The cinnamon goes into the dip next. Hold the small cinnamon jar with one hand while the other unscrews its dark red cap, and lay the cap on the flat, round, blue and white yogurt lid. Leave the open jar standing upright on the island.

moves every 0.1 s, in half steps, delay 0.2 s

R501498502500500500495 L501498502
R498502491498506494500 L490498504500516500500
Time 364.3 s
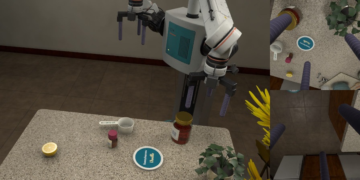C534 R505621544500600500563500422116e478563639 L569632431500600500563500422116e576550528

R492506475492512485491 L471498507500540500500
R483512454487520476500 L448500511500562500500
R476520436484526466496 L427502513500582500500e498502494
R467530420481530463500 L407506515500594500500e492506491
R460536405479534460495 L388510518500600500500e490510482
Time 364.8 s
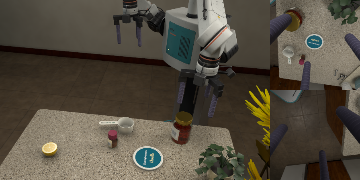C534 R501624532520597489546481414103e471570636 L556632433500600500514500401116e577549527

R457542396479534460500 L382516520498604501500e487516476
R456546398479534460495 L384522519500604503491e482520470
R456548401477534459500 L387526519501604502500e477526462
R456550401477536459496 L387530519501604502484e472532458
R454554402477536459500 L388538518500604503500e468540457
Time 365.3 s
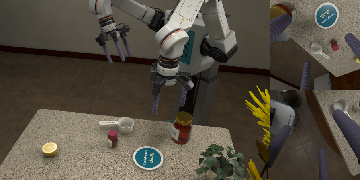C534 R489637504546580462505455411089e459592627 L523638437501600500425501434100e573553522

R454554402477534459495 L390546517500604503493e464546452
R457556402477534459500 L395554517500604503500e459554450
R461556401479536460496 L403564516500604503493
R468550411480536462500 L423566512498600501500
R480538425478532463500 L447562509498592501500
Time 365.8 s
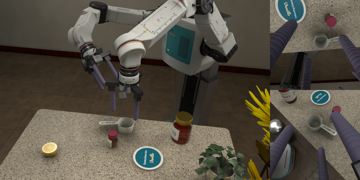C534 R477653477555551433459447426080e453618619 L494654442501600501404501528086e564566510

R490526443480530467495 L471552507500582503494
R499514459485526473500 L487540503501568502500e489532472
R506502476490516482500 L497524503501546502500e491522484
R505500490495508491500 L500510503498522501500
hold
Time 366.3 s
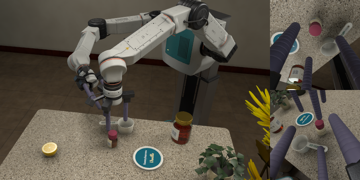C534 R474658465549528417432452444075e454637616 L487665442500600500438500578080e561573503

L503498503
hold
hold
hold
R505496503 L504496502
L505496503
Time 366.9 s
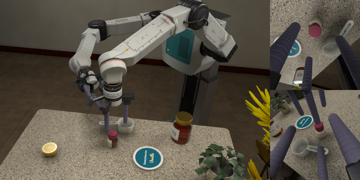C534 R474659465548528417432453445075e454638616 L487665442500600500439500579080e561573504

R504496502
hold
hold
L501518502
L501540502500500500486
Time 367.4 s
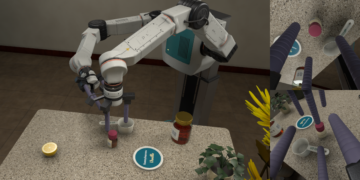C534 R475658465548528417432453445075e454638616 L488665442500600500439500579080e561572504

L501554502
L501556502501500502475
L501546502
L503532503
R503496503 L503516503
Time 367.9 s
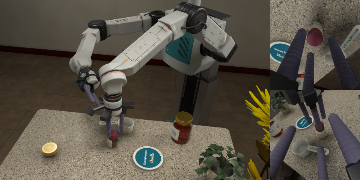C534 R475658465548528417432453445075e454638616 L487679442500600501439500579052e559577501

hold
hold
hold
L501498502500500500472
hold
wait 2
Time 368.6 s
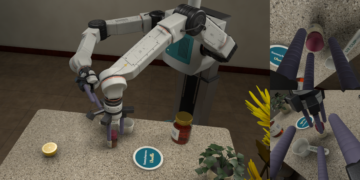C534 R475658465548528417432452445075e454637616 L488680442500600500439500579052e558578501

hold
hold
L503494500
L503478500
R504498499 L503458503
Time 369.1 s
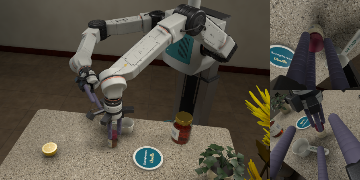C534 R475658465548528417432453445075e454637616 L488680442500600501439500579033e558578501

R511502488 L503436503
R520508474 L503420503e504488510
R527514458 L503418500
R531518447498500501497 L503426500
R537520439e530510434 L503440500
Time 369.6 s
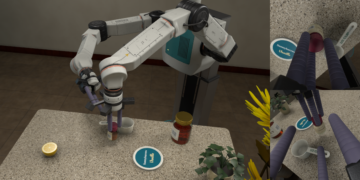C534 R478660460548528417432453444075e456639610 L488665442500600500439500579033e561572503

R541522438 L504458502
R536518444500502500496 L504478502
R529514454500502500492 L503492503
R521508469
R514504480
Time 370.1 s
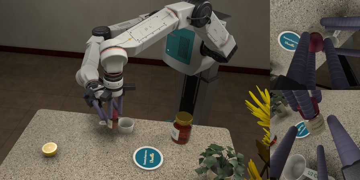C534 R488666443549528417432452444064e464642594 L488654442500600501439499579033e563570504

R506500492
hold
hold
hold
hold
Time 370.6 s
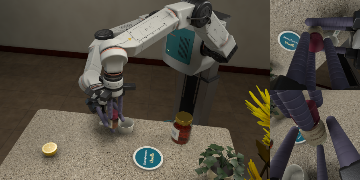C534 R489667440548528417432452445064e466642591 L488654442500600501439500579033e563570504

hold
L501498504
R498496504
hold
L501496504
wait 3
R503498503500500500468
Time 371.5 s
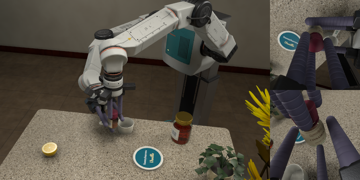C534 R489667440548528417432452445064e466642591 L488654443500600501439500579033e563570504

hold
hold
hold
hold
hold
L501496502498488501500
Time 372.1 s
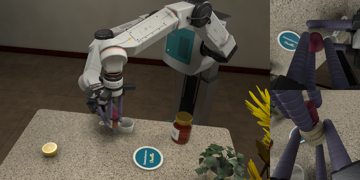C534 R489667440548528417432452445048e466642591 L488654443500600501439500579033e563570504

L501496502498468501500
L501496502499442498500
R500498503 L501498502499422498500
L500498503498410501500e469512525
L501498502497408500500
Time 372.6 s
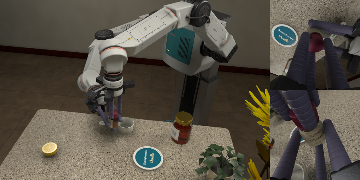C534 R489667440549528418432453444048e467643591 L488654443500600501411500545033e561570506

L500496503497410500500
L501496502499412498500
L503498500499414498500e475518511
L503498500499414498500
L503496503499412498500
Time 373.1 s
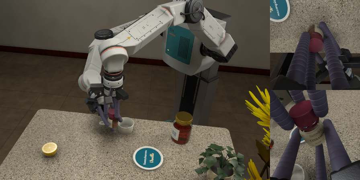C534 R489667440548528417431453445048e466642591 L488654442499600500407499462033e556571512

L503496503499412498500
L503498503500414497500e478522506
L504498502500416497500
L504498502500416497500
L503498503500416497500
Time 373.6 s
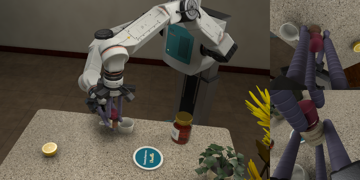C534 R489667440548528417431453444048e466642591 L487654442499600500465499406033e552573517

L503496503502418499500e482522500
L503496503502416499500
L503498503500416497500
L503498503500418497500
L503496503502416499500
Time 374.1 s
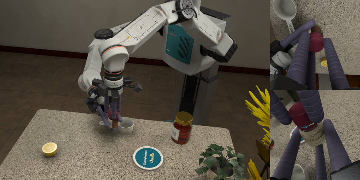C534 R489667440548528417431453444048e466642591 L487654442499600499535500406033e549575520

L503496503502416499500e488522495
L504498505502416499500
L503498503502416499500
L503496503502416499500
L503496503500418500500e488518495
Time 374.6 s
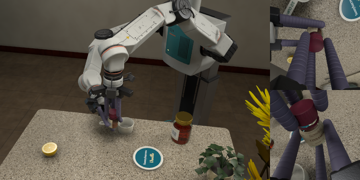C534 R489667440548528417431453444048e466642591 L488653442500600499594500467033e547577522

L503496503502420499500
L501496504502420499500
L503498503500422500500
L503498503500424500500
L503496503501424502500e504502483
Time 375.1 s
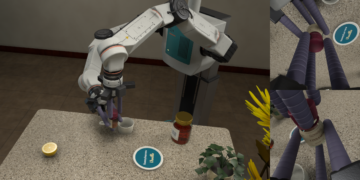C534 R489667440548528417432453444048e466642591 L488653442500600499594500534033e546578523

L501496502501424502500
L501496502500426500500
L503498503500426500500e499508487
L501498504500426500500e510498481
L503492503500444500500e514494477
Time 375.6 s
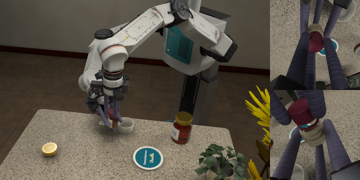C534 R489667440548528417432452445048e466642591 L488653442501600500548500588033e546578522

L501484502498474501500e510498481
L503484503e504502489
L503490503500500500500
hold
hold
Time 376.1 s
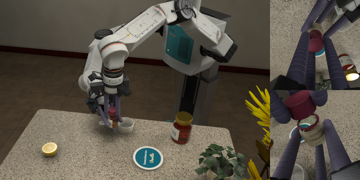C534 R489667440548528417432452445048e466642591 L488651442500600500524500597033e549575520

hold
L503484503
L505470503
L520468496500504500500
L541478486500510500500
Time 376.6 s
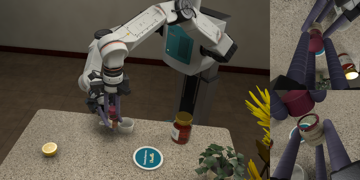C534 R489667440548528417432452445048e466642591 L488648442500600500524500597033e550574520

L564492473500516500500
L582508466500520500500
L586528465500522500500
L585546466500522500500e510496484
L574564470499522498500
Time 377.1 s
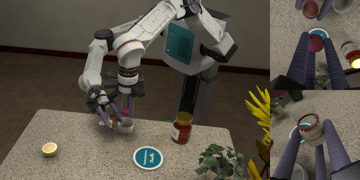C534 R489667440548528417432452445048e466642591 L505649435500600500539500592033e556568518

L562578477499524498500
L550588481499524498500
L538592486500522500500
L529594491500522500500
L522590494498524501500e485538473
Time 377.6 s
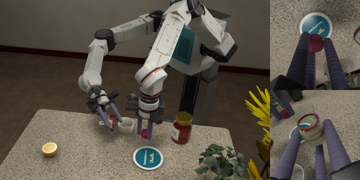C534 R489667440548528417432452445048e466642591 L521671428500600501558499581033e557570512

L513576499498522501500e483536478
L507558502497520500500
L504538502497518500500
L503522503500514500500
L500506503
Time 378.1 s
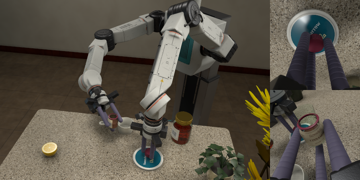C534 R489667440548528417432452445048e466642591 L524691427500600500573500568033e554577507

L500500503
hold
hold
L500500503500500500516
hold
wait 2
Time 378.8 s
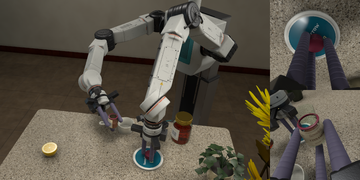C534 R489667440548528417432452445048e466642591 L524691427501600500576499566033e554577507

hold
hold
L503486503
L500470503
L495452504498500501504
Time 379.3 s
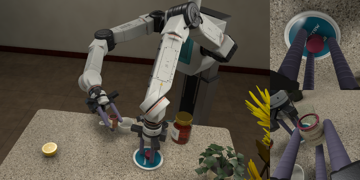C534 R489667440548528417432452445048e466642591 L524691427500600500575499566050e555577507

L492434507
L488420511500500500506
L479410513
L471406515
L463410519e500490516
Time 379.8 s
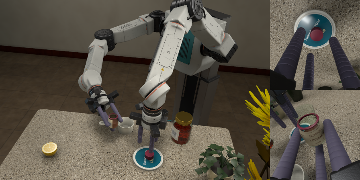C534 R489667440548528417432452445048e466642591 L520670428500600500576500566056e558570512

L454416524e493498514
L447420528
L437430531500500500503
L430440535
L424462537
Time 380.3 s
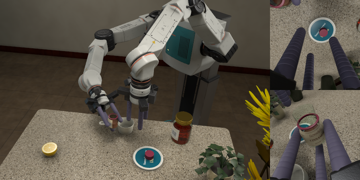C534 R489667440548528417432452445048e466642591 L505649435500600499576500566058e558567518

L419488538
L433516532
L456538523
L479542513
L494532505
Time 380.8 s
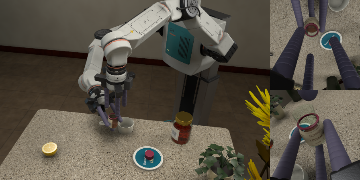C534 R489667440548528417432452445048e466642591 L488651442501600500575500566059e552573518

L500518503
L503506503
hold
hold
hold
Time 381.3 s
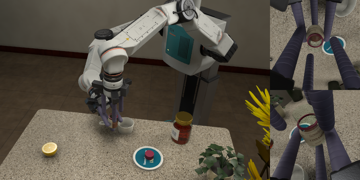C534 R489667440548528417432452445048e466642591 L488655442500600500576500566059e551574518

L503498503500500500463
hold
hold
hold
hold
hold
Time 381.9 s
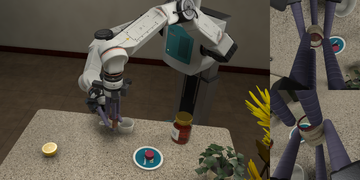C534 R489667440548528417432452445048e466642591 L488655443500600500576500566027e551574518

R503498503500500500520 L501498502500500500493
L501498502500500500504
hold
hold
R495492512
R485486529
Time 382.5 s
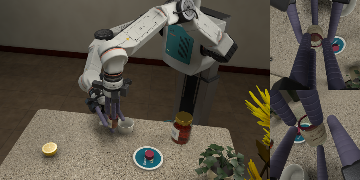C534 R489667440548528417432452445068e466642591 L488655442500600500576500566027e551574518

R475480548500500500505
R467474563
R460468572 L501506504
R458464577e468482567 L501520504
R461464574500498500505e473476563 L500540503
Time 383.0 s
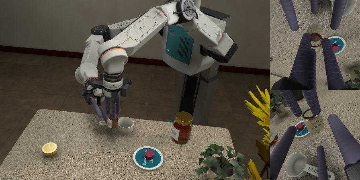C534 R480661455548528417431452445073e458640605 L488656443500600500576500566027e551575518

R464466568e479484558 L501556502e491522481
R471472558 L501564502
R479476542 L503568500
R490482528 L503564500
R496492514 L503552500
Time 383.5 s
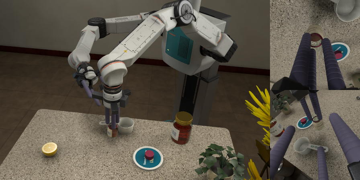C534 R472653470548528417432452445078e452635621 L487671443501600500576500566027e548579516

R501496504500500500503 L503538503
R503498500 L501522502
L503510500
hold
hold
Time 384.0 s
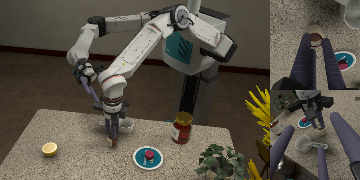C534 R471653471548528417432452445081e452634622 L487681443500600500576500566027e546582515

L503498503
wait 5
R503498500 L504498499
R504498499
hold
hold
